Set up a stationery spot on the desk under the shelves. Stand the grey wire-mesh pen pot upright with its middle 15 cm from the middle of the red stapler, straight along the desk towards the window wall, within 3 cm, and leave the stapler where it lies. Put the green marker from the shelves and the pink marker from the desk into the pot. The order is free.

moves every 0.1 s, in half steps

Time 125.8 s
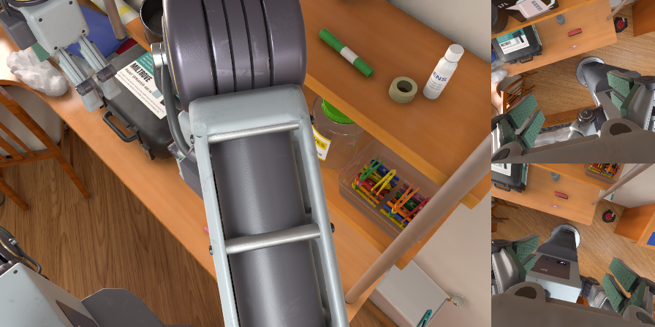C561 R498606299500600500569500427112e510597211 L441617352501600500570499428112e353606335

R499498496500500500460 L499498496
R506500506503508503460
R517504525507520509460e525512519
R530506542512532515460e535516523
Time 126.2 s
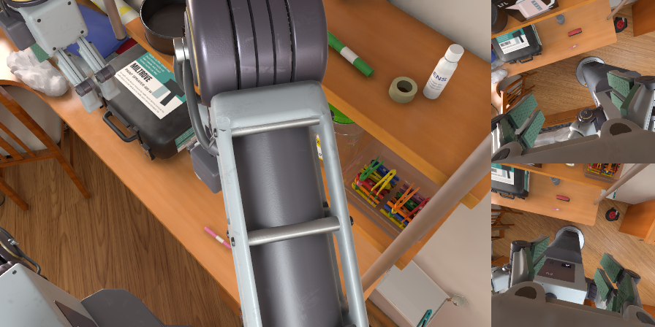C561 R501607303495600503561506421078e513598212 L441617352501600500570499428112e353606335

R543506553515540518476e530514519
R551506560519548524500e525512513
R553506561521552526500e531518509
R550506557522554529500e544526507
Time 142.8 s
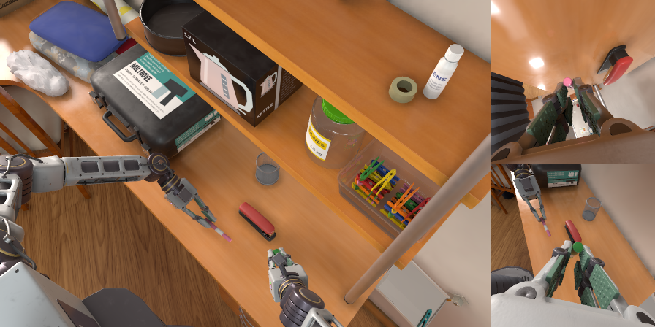C561 R519774332485573567599506516016e565676218 L470816378566554448567488573014e358729367

L531446532549522494500
L538440538556526492500
L539440541558528492500
L537444540560530493500
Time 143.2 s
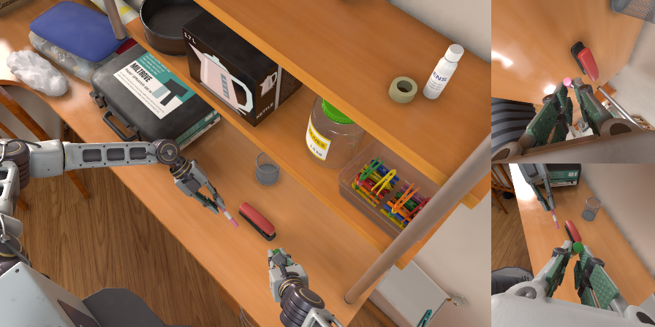C561 R519774332485573567599506516016e565676218 L478804387561570462578458546014e358720373

L536446536559530495500
L537450534559530495500
L536454531557530494500
L536456529558530497500
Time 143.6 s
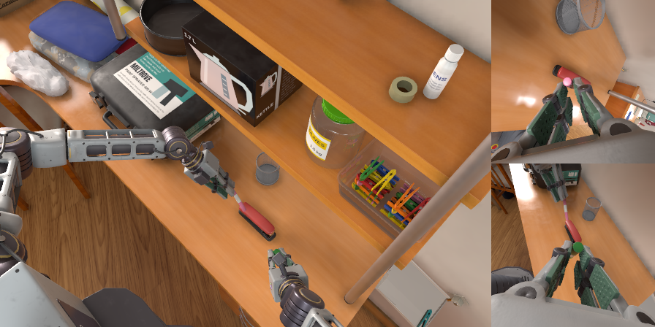C561 R519774332485573567599506516016e565676218 L486794395557580482582443505014e361715376

L536458529560530497500
L538460532560530497500
L536464536559530499500
L536466538559528499500
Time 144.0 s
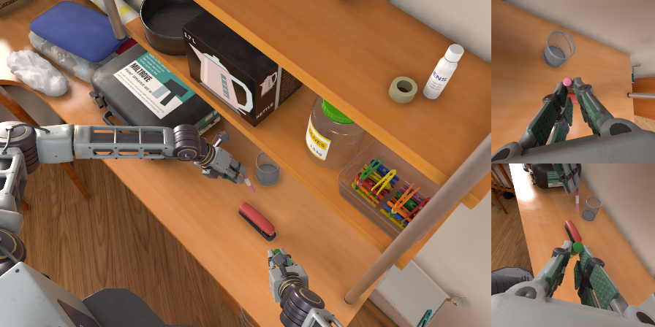C561 R519774332485573567599506516016e565676218 L495786402556582506577450461014e365713379

L535470540559528501500
L537474540556526503500
L535482540550524502500
L536490538544520502500
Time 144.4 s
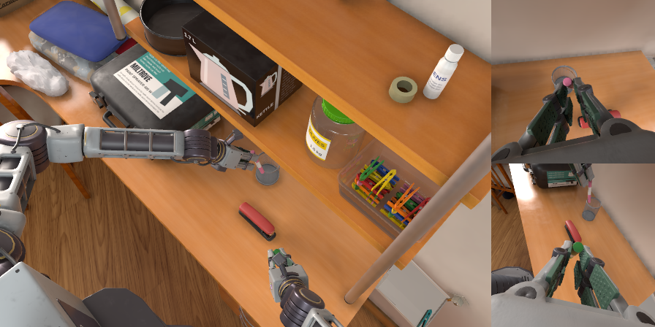C561 R519774332485573567599506516016e565676218 L503782412558577527567473431014e371713380

L534498535537516502500
L534504531531514502500
L527504526524510504500
L514502513514506503500
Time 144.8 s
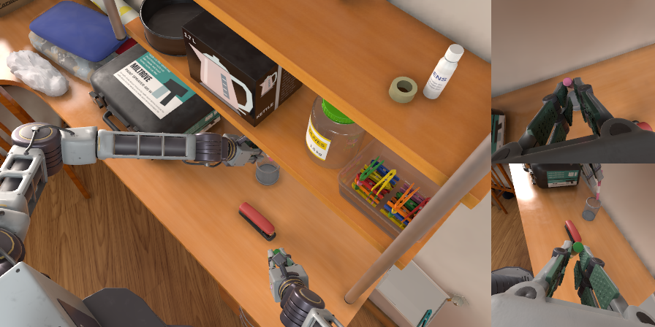C561 R519774332485573567599506516016e565676218 L510783418560571537560491421014e378716380

hold
hold
L497498497
hold
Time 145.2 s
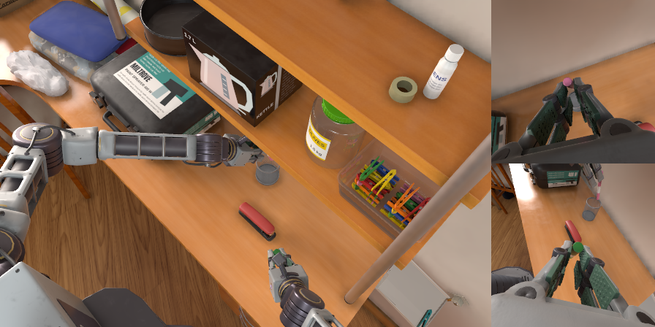C561 R519774332485572567599506516016e565676217 L510783419560571537560491420014e378716380

hold
hold
L499498497
L499498497
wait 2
L499520497499502496500
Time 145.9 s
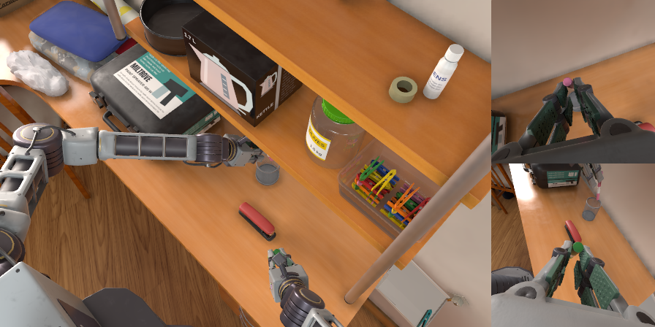C561 R519774332485573567599506516016e565676217 L510783419560571537560491421014e378716380

L496544499498504493500
L492560497
L491562495
L490558492
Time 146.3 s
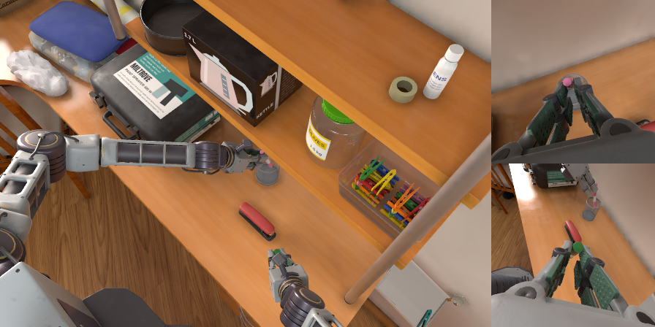C561 R519774332485573567599506516016e565676217 L509796418563570535558488419014e379721378

L492548493
L494536494
L496528494
L497512497
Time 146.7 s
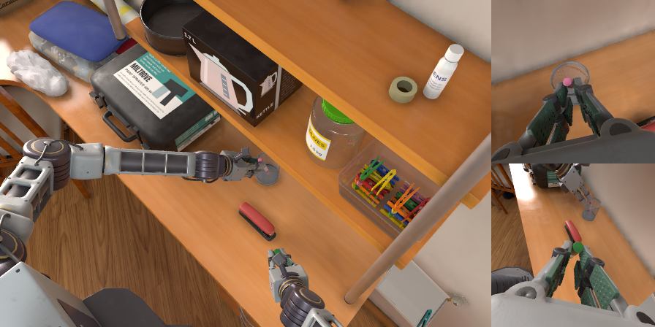C561 R519774332485573567599506516016e565676217 L508805417563569535558488420014e380725376

L499500497500500500514
hold
hold
hold
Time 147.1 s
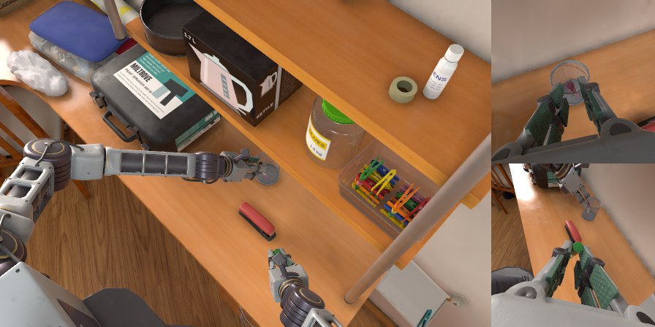C561 R519774332485573567599506516016e565676217 L508806417563569535558488420028e381725375

hold
hold
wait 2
L498494499
hold
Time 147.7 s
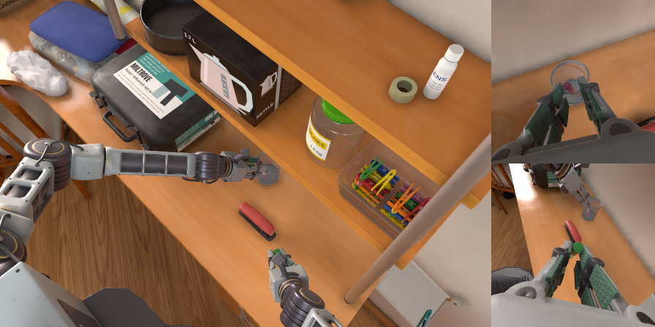C561 R519774332485573567599506516016e565676217 L507806418563569535558488420028e380725375

hold
hold
L499476497
L499456497
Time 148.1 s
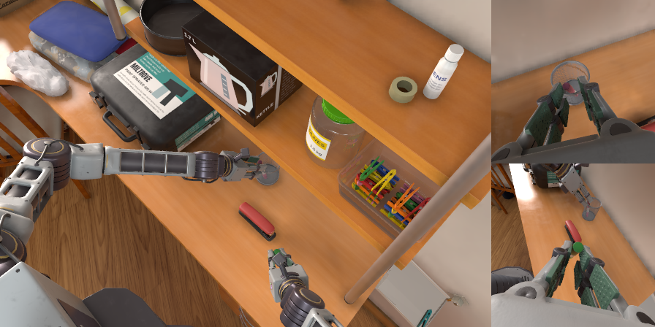C561 R519774332485573567599506516016e565676217 L507804418563570535558488420028e380724376

L501446498
L503454499501502503540
L510486508502506511540
L518522515504510518540
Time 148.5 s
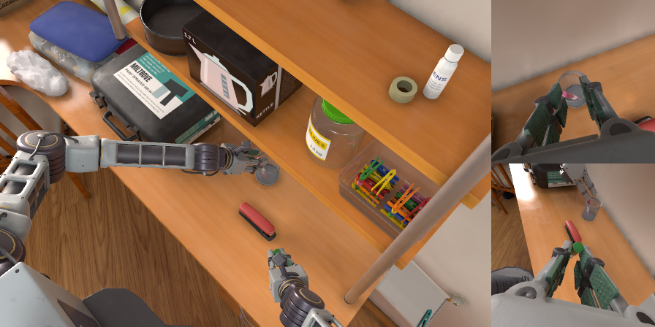C561 R519774332485572567599506516016e565676217 L508796419561571535557491418041e380720378

L521536514504510518540
L516530510504508514540
L506514502503504510532
hold
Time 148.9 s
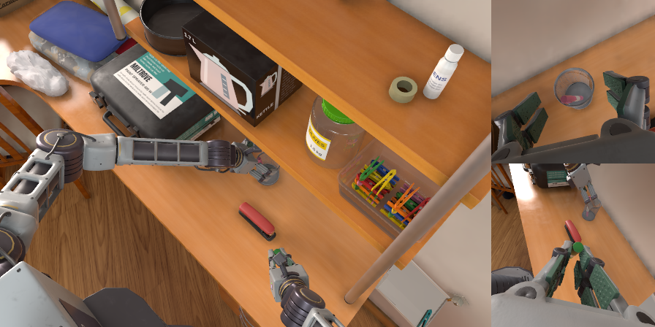C561 R519775332485573567599506516016e565676218 L512803421555577533553500415111e389721379

L498494495500500500500
L499496497
hold
L503500499
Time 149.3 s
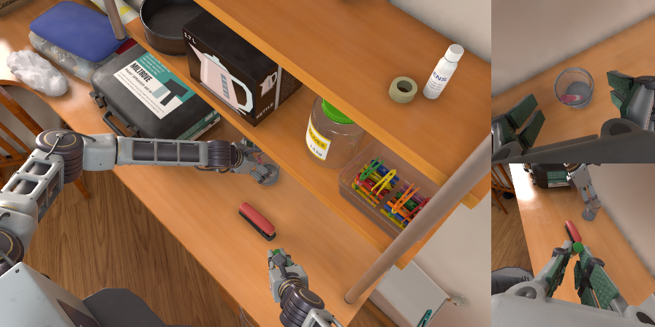C561 R519774332485572567599506516016e565676217 L512803421555577533553500415112e389721379

L511518506
L521536514
L526542515
L527538514
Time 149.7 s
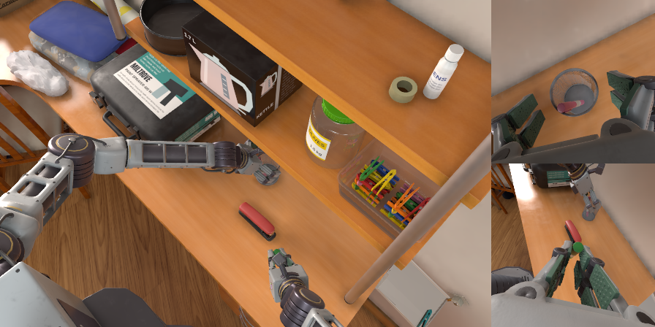C561 R519774332485573567599506516016e565676217 L516810424554577533552500415112e396723377

L523530512
L516522508
L508510503
hold
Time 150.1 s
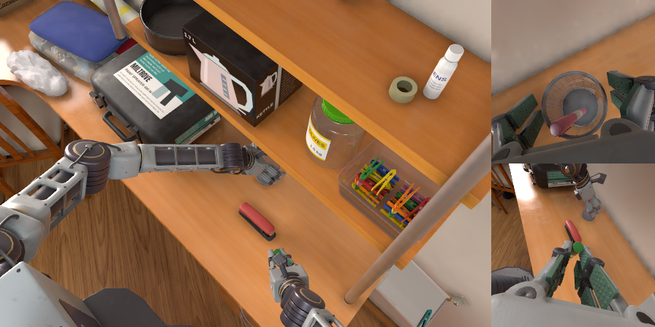C561 R519774332485572567599506516016e565676217 L520816426554577533553500415112e404726374

hold
L496496499500500500462
hold
L499496497
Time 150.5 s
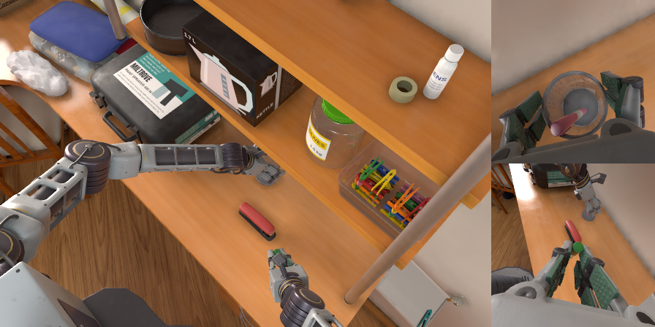C561 R519774332485572567599506516016e565676217 L520816426555577533553500415088e404726374

hold
hold
hold
L499494497502500501493
L499478497502500501504
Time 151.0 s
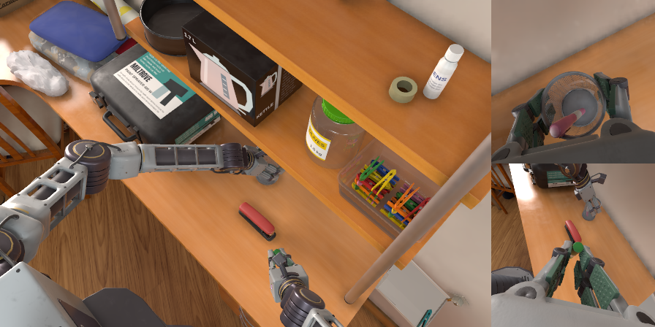C561 R519774332485573567599506516016e565676217 L520816426554577533553500415079e404726374

L499464497
L499472497
L497488497
hold
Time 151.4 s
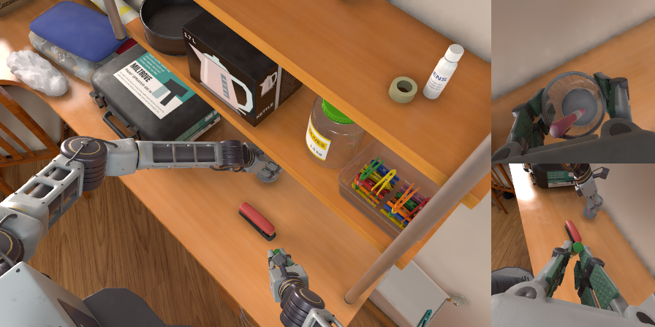C561 R519774332485572567599506516016e565676217 L520812426554577534552500415080e402724376

L499496497
hold
hold
hold
L477494488
